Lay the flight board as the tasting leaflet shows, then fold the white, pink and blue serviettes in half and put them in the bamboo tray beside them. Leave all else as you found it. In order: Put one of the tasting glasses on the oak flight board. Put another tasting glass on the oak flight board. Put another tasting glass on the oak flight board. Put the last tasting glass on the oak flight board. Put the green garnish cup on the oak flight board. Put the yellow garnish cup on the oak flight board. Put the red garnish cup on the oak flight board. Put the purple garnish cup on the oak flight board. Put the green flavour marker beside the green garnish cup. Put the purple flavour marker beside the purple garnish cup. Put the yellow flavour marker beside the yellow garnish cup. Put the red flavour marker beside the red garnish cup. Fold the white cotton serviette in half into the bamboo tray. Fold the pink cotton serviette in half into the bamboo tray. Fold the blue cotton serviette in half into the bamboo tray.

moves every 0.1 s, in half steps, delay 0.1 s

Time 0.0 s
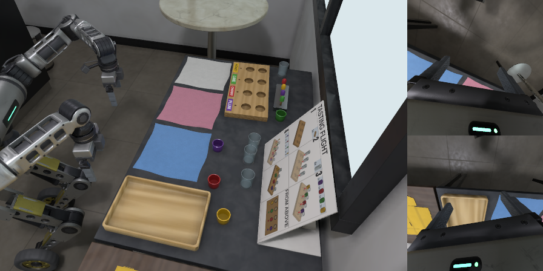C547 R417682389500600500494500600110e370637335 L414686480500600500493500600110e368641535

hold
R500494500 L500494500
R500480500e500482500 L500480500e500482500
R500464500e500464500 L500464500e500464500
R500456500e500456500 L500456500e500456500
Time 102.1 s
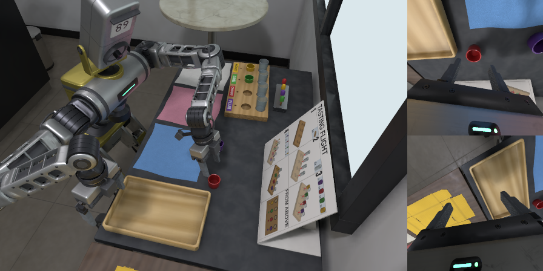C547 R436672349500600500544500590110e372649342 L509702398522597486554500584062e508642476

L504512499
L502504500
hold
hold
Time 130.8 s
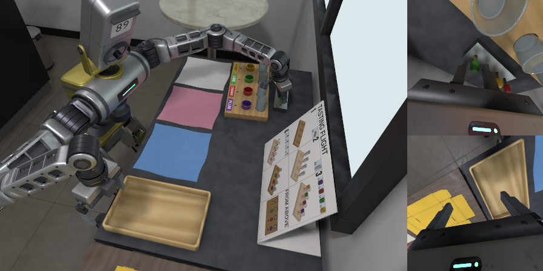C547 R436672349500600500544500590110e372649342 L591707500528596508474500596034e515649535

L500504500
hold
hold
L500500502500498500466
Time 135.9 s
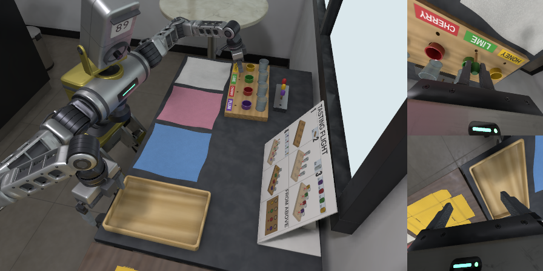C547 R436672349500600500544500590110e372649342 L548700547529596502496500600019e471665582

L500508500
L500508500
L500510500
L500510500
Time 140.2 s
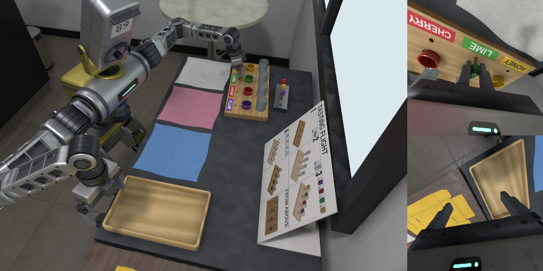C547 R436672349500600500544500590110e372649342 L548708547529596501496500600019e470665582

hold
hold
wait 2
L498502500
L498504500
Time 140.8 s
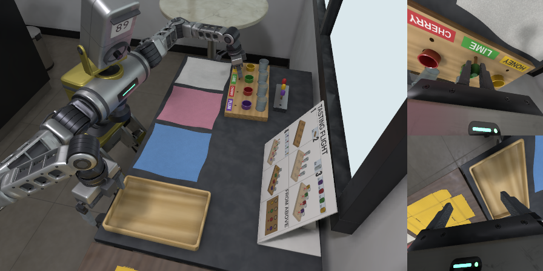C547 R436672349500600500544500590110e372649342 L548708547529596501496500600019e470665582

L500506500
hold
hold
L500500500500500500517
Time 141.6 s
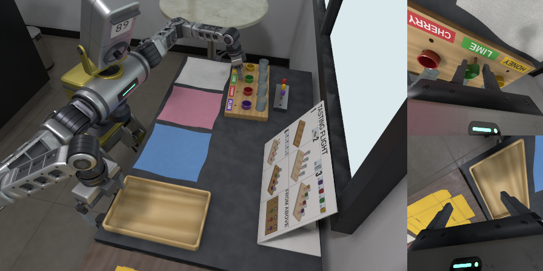C547 R436672349500600500544500590110e372649342 L548708547529596501496500600036e470665582

hold
hold
L500490500
L498478500
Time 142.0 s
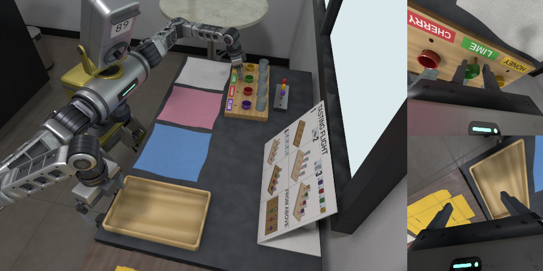C547 R436672349500600500544500590110e372649342 L548708547529596501496500600036e470665582

L498466500
L500458500
L500450500
L502444498
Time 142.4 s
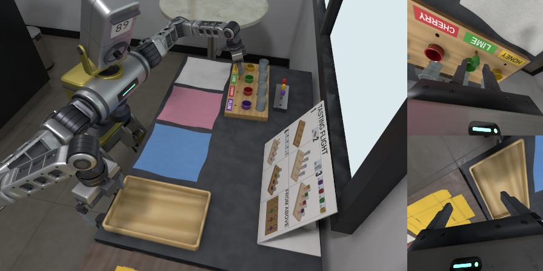C547 R436672349500600500544500590110e372649342 L548700547529596501496500600036e471665582

L514446490500498500500
L526452478500494500500
L538472464500492500500
L548490455500492500500
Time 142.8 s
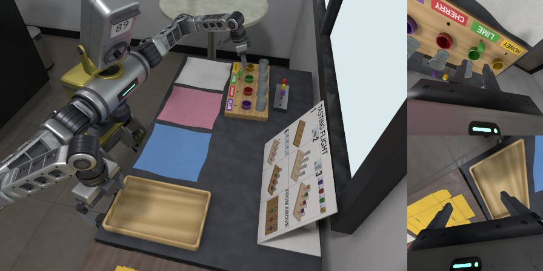C547 R436672349500600500544500590110e372649342 L552689544529596502494500600036e477660580

L550500453500492500500
L550500453500492498500e546462465
L550500453500492498500
L552496454498492500500
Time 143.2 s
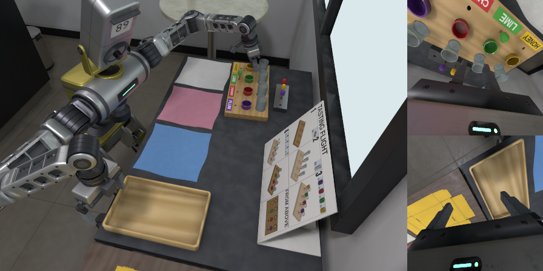C547 R436672349500600500544500590110e372649342 L563688533529596504487500599036e488652573

L552500454500492500500
L550500453500492498500
L550500453500494498500
L550500455500492500500
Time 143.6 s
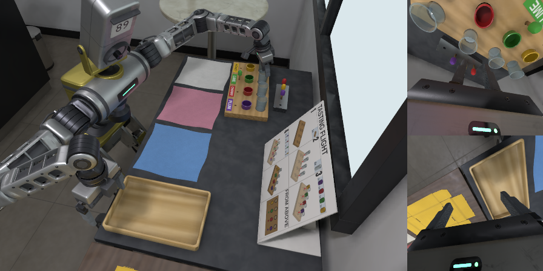C547 R436672349500600500544500590110e372649342 L574688523529596506481500598036e499646562

L550500453498492500500
L550502455498492498500e536484439
L545512461500494498500e532490442
L539524470500496500500e526502450
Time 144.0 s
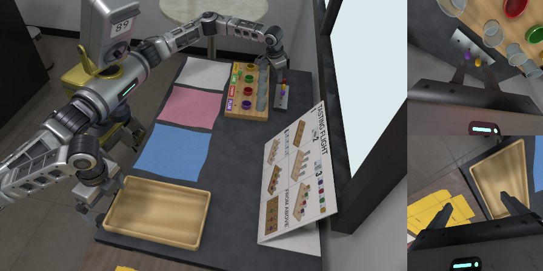C547 R436672349500600500544500590110e372649342 L587689512528596507475500597036e509642545

L527534484500496500500
L512536498
L506530503
L506522503
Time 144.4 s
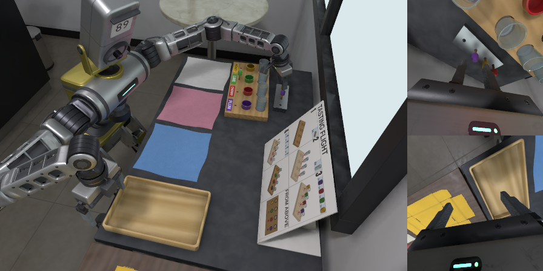C547 R436672349500600500544500590110e372649342 L590696510528596508473500596036e512644541

L504512501
hold
hold
L502508500
L504518501
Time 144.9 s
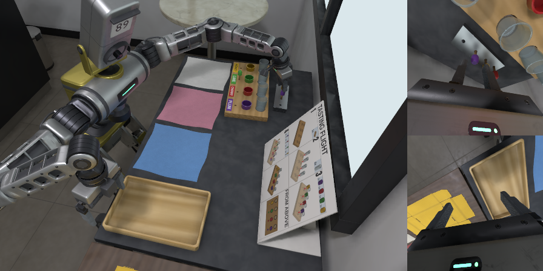C547 R436672349500600500544500590110e372649342 L591698510528596508473500596036e512645541

L506524501500502500500
L508524503
L508524503
L506526501
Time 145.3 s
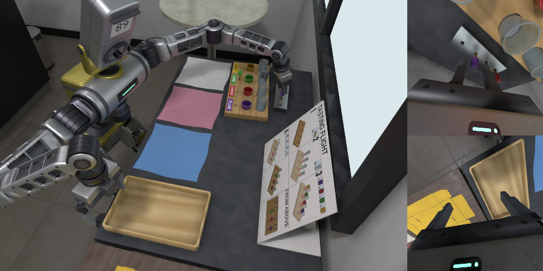C547 R436672349500600500544500590110e372649342 L592702511528596508474500596036e513647540

L506524501
L506518501
L504510501
hold
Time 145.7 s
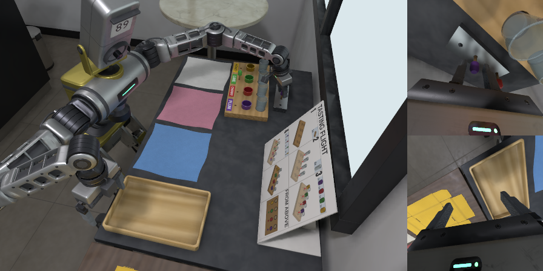C547 R436672349500600500544500590110e372649342 L594707511528596508474500596036e514650539

hold
L500500500500500500464
hold
hold
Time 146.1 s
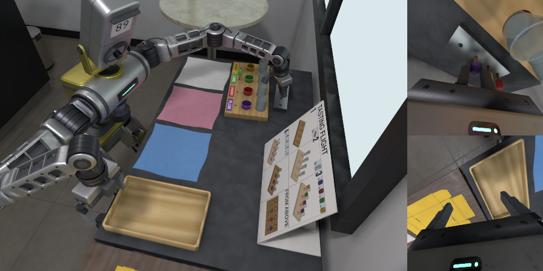C547 R436672349500600500544500590110e372649342 L594708511528596508474500596019e514650539

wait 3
L500492500
L500484500
L500478500
L500478500
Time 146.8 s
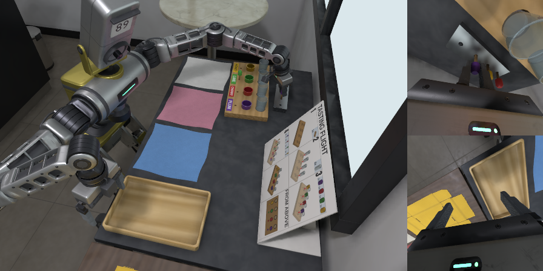C547 R436672349500600500544500590110e372649342 L594706511528596508474500596019e514649539

L500478500
L500476498
L500464498e499478494
L500450500
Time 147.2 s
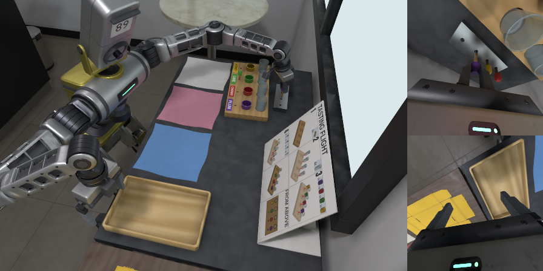C547 R436672349500600500544500590110e372649342 L594701511528596508474500596019e514647539

L500440502
L498436500
L490436496500502500500
L479440494500504500500
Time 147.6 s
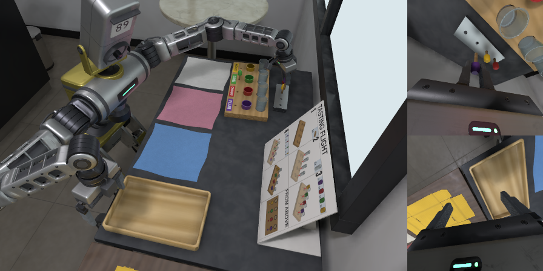C547 R436672349500600500544500590110e372649342 L594688511528596507474500596019e513642537

L459464491500506500500
L441486486500510500500
L434496485500512500500
L432500485500510502500e475496544
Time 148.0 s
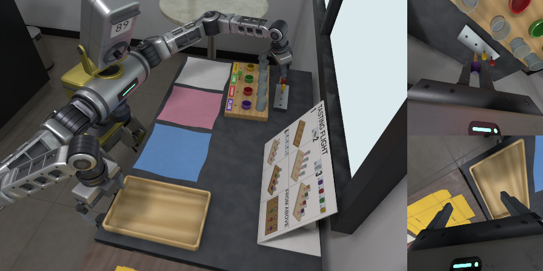C547 R436672349500600500544500590110e372649342 L585680509529595506479500598019e509639544

L434502485500510502500
L434500485500510502500
L432500483500510502500
L432500483500512502500
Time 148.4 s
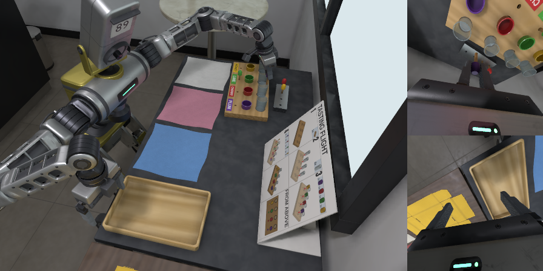C547 R436672349500600500544500590110e372649342 L570680506529596504487500599019e504639554

L434500485500512500500
L434500485500510500500
L434500483500510502500
L434502483500512502500
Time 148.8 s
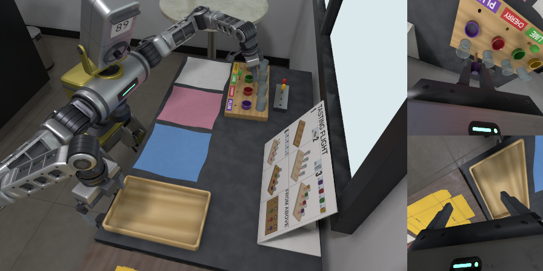C547 R436672349500600500544500590110e372649342 L553680501530595501496500600019e499642561

L435512485500510502500
L443526487500508500500
L465546492500506500500
L485560495500504502500e494514509
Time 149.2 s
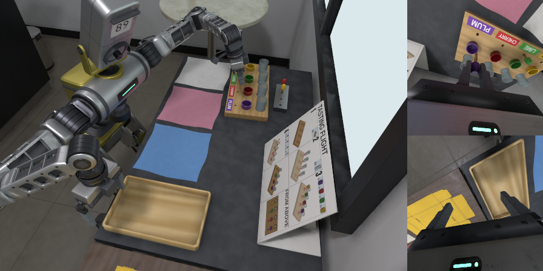C547 R436672349500600500544500590110e372649342 L541682498530595499503500600019e496644564

L494560497e497510506
L498552500
L500540502
L500530500
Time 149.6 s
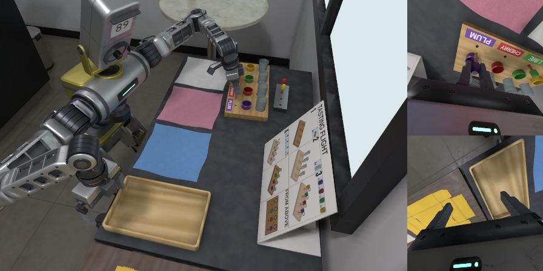C547 R436672349500600500544500590110e372649342 L539695498529596498505500600019e496647565

L500522500
L500518500
hold
hold
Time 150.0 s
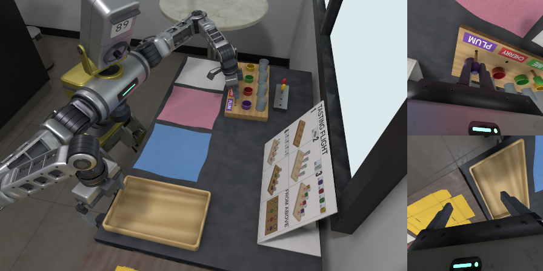C547 R436672349500600500544500590110e372649342 L539701498529596498505500600019e496649566

L502500500
hold
hold
hold
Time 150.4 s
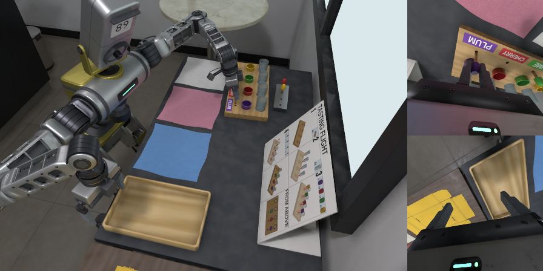C547 R436672349500600500544500590110e372649342 L539701498529596498505500600019e496649566

L502502500
hold
L500504500
L500506498
L500508500
